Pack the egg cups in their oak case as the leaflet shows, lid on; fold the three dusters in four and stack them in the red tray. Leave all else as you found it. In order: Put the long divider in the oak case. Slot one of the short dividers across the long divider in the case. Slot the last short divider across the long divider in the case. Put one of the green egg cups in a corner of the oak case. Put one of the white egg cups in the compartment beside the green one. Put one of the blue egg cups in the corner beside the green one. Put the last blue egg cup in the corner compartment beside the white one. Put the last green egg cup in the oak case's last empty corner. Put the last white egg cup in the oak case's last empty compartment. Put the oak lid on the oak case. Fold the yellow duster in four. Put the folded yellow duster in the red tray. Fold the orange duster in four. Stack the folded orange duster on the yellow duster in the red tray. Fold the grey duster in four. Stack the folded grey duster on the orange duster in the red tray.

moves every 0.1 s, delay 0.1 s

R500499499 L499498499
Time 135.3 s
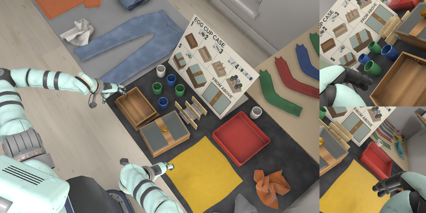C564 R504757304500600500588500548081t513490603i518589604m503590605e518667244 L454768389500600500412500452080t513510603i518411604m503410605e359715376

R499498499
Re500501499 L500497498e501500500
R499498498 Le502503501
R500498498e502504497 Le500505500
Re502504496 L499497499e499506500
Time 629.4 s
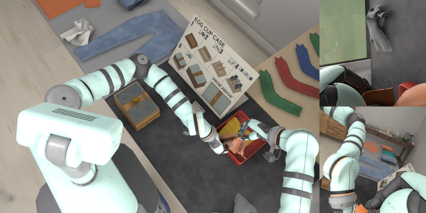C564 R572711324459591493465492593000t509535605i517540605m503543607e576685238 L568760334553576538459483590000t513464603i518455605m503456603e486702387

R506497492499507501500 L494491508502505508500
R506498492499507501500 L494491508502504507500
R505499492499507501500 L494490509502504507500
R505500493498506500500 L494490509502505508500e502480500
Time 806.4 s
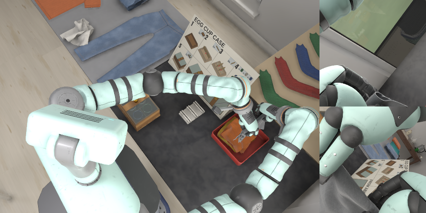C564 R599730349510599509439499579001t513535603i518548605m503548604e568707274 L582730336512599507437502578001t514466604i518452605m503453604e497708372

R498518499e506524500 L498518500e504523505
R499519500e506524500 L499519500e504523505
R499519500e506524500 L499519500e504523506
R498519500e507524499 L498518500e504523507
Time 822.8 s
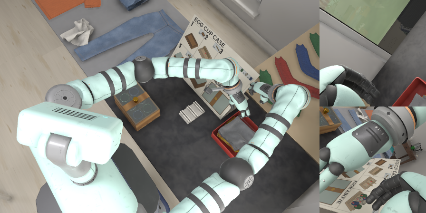C564 R595723366515598512442499581032t512517605i517562605m503562605e560693287 L578735358513599508435503576032t513483604i518439605m503438605e487704384

R497498471498508504500t500496500i500503500m500503500 L480499503500495498500t500503500
R497498472498508504500i500503500 L479499503500495498500t500504500i500497500m500497500
R497498472497508505500t500496500i500504500m501503500 L479498503501496497500i500498500m500498500
R498498472497508505500m501503500 L480499503501496498500t500503500i500497500m500497500
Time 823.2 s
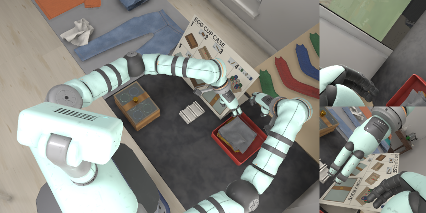C564 R594723354511599508452498588040t513513605i518565605m503566605e565704275 L569735360516598510430504571039t512487605i518435605m503435605e479708391

R498498473497507505500t500496500i500504500m500504500 L481499503500495498500i500497500
R498499473498507505500 L481499503500495498500t500503500i500496500m500496500
R498499473498508505500t500496500i500504500m500504500 L481499503500496498500t500503500
R498500473498509504500i500503500 L480499503501496498500t500504500i500497500m500497500
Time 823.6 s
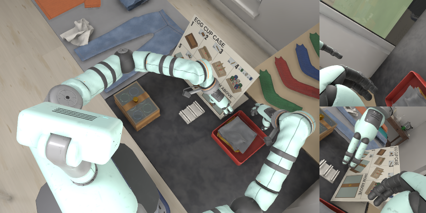C564 R593723342505600503463499593048t513509605i518570605m503570605e568709264 L561735362520597512425507566045t512490605i518431605m503431605e470710397

R497502474500509502500t500496500i500504500m500504500 L480499503501496498500i500497500m500497500
R496504475502510500500t500496500i500504500m500503500 L481499503500495498500t500504500i500497500m501497500
R495506474502510498500m500503500 L481499503500495498500i500497500m501497500
R495506475503510498500t500496500i500503500m500503500 L480498503501496498500t500504500i500497500m500497500
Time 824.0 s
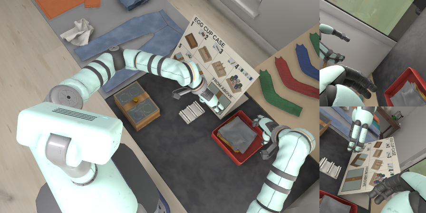C564 R592725331502600503477498597056t512505605i518574606m503574605e569715251 L553735363522596515421509561053t512493605i518428605m503428605e461712401

R495506476503510498500 L480499503501496498500i500497500m500497500
R495507475503511497500t500497500i500503500m500503500 L481500503501495498500t501504500i500496500m500496500
R495507475503511497500 L481499503500495497500
R495507476503510498500t500497500i500503500m500503500 L481499503500496497500t500504500i500496500m500496500
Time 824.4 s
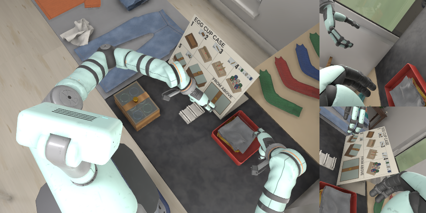C564 R590729318508599507495493600064t512501605i518578606m503578605e564724233 L544736365525595518417512554062t513498605i518423605m504423605e450714404

R495507476503510498500 L481499503501496498500t500503500
R495507478503509498500m500502500 L482499503501496499500t500503500m500497500
R496505483502507498500 L486499502500497499500i500499500
R498503489501505499500 L491499502500498499500m500499500
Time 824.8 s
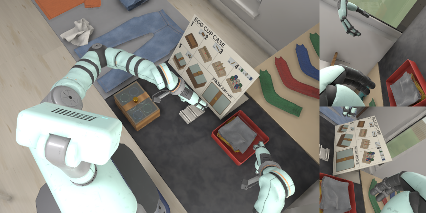C564 R589732309513599511509488599069t512498605i518580606m503580605e559729222 L536735366527594520414514549069t513502605i518420605m504420605e443715406

R499500495 L496499501
hold
hold
hold
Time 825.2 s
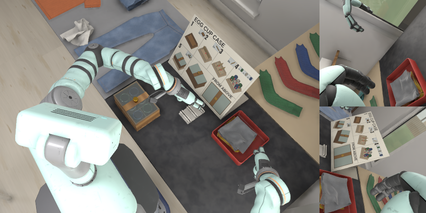C564 R589733307514598511513487598069t512498605i518580606m503580605e558729221 L535736366527594521414515548070t513502605i518420605m504419605e442715406

hold
hold
R499499500
hold
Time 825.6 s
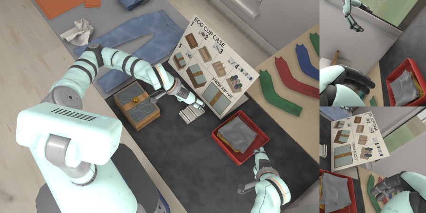C564 R589733307514598511512487598069t512498605i518580606m503580605e558729221 L535736366527594521414515548070t513502605i518420605m504419605e442715406

hold
hold
hold
hold
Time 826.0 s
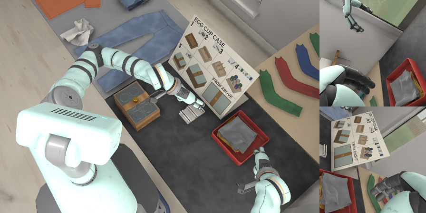C564 R589733307514598511512487598069t512498605i518580606m503580605e558729221 L535736366527594521414514548070t513502605i518420605m504419605e442715406

done
